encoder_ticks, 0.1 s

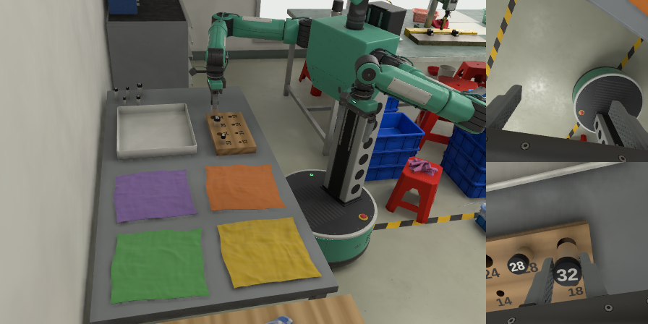R joints 91 41 -92 99 -90 88 -101, 600 -192 98, 0 -1 -100, -35 -94 1, 31. L joints 110 80 -88 118 -76 107 -140, 439 428 257, 0 -1 -100, -1 -100 1, 110. Torso joints 559. Base. Camera 1424 1222 938, -47 -67 -57, -84 54 6
3079,2512,997,3178,1021,3051,897,31,3301,2957,1050,3390,1184,3267,453,110,559,0,0,2048

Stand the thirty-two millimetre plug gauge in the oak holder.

3071,2511,993,3178,1013,3044,899,26,3300,2958,1050,3391,1184,3267,453,110,559,0,0,2048
